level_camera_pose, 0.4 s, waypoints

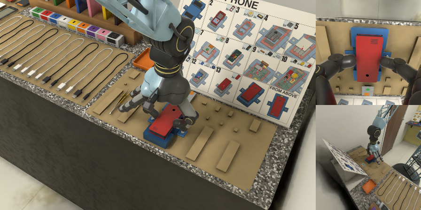R 21 637 552, 0 100 -1, -86 0 52, 44, tips 0 -35 158, 30 120 161, 0 32 160, -30 124 158. Base. Camera 673, 0 72 69, 100 0 0
R505659388500600499414500552044t500500500i500500500m500500500r500500500 B500500500

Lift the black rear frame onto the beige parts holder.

R505659388500600499414500552038t500505499i500503497m500497499r500499501
